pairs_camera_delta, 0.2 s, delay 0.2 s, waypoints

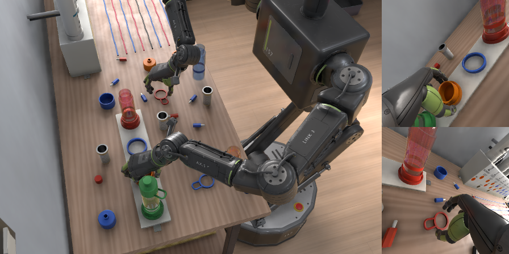R -113 -133 1446, 0 59 81, -97 -20 14, 55, tips 15 13 124, 24 82 125, 6 83 125, -10 41 66, -21 39 59. L -148 148 1229, -1 59 81, 100 7 -4, 65, tips 15 -7 124, 24 -87 125, 6 -87 125, -10 -40 64, -22 -40 57. Base. Camera 1120, 0 -58 -81

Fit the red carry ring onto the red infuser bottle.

R: position x=+1 y=+7 z=+10 rotation rx=+0.1 ry=-0.4 rz=-0.6 grip=-1 thumb thumb_x=+0 thumb_y=-1 thumb_z=+0 index index_x=+0 index_y=+0 index_z=+1 middle middle_x=+0 middle_y=-2 middle_z=+0 ring ring_x=+0 ring_y=-1 ring_z=+0 little little_x=+0 little_y=+0 little_z=+0 | L: position x=+0 y=+0 z=+0 grip=+1 thumb thumb_x=+0 thumb_y=+1 thumb_z=+0 middle middle_x=+0 middle_y=+0 middle_z=+0 ring ring_x=+0 ring_y=+0 ring_z=+1 little little_x=+1 little_y=+0 little_z=+2 | base forward=+0 left=+0 turn_left=+0.0
